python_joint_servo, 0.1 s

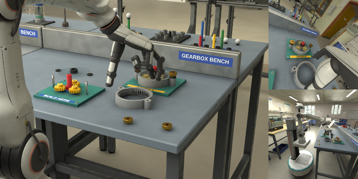R joints -13 -9 115 -50 58 47, 571 37 86, 3 0 -100, 85 -53 2, 136, tips 21 -16 175, 33 142 179, 9 149 178, -14 57 93, -31 56 84. Torso joints 328. Base. Camera -458 -687 536, 76 53 -36, 57 -82 0
arm.servo_j([-0.232, -0.152, 2.013, -0.875, 1.006, 0.825])
arm.gripper.move(0.136)
arm.move_thumb(0.021, -0.016, 0.175)
arm.move_index(0.033, 0.142, 0.179)
arm.move_middle(0.009, 0.149, 0.178)
arm.move_ring(-0.014, 0.057, 0.093)
arm.move_little(-0.031, 0.056, 0.084)
torso.move(0.328)
base.move(0.000, 0.000, 0.000)

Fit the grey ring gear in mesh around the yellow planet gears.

arm.servo_j([-0.232, -0.142, 2.038, -0.882, 0.973, 0.861])
arm.move_index(0.034, 0.148, 0.177)
arm.move_ring(-0.014, 0.058, 0.093)
arm.move_little(-0.030, 0.056, 0.084)
